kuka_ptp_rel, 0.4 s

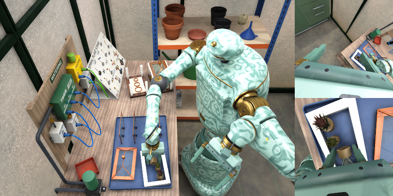R joints 87 -14 -97 52 -120 84 -30, 513 142 32, 5 15 -99, 95 -30 1, 50. L joints 20 85 31 128 125 -120 -88, 416 432 363, 63 9 -77, 27 -96 11, 110. Torso joints 296. Base. Camera 708 756 1154, -20 -67 -71, -94 34 -5

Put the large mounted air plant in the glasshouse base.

R: PTP_REL {A1 -4.26, A2 9.23, A3 4.94, A4 13.60, A5 -5.03, A6 -8.57, A7 7.49}
L: PTP_REL {A1 -0.08, A2 -0.27, A3 -0.01, A4 0.07, A5 -0.14, A6 -0.12, A7 0.00}
SET_torso({t1 1.0})
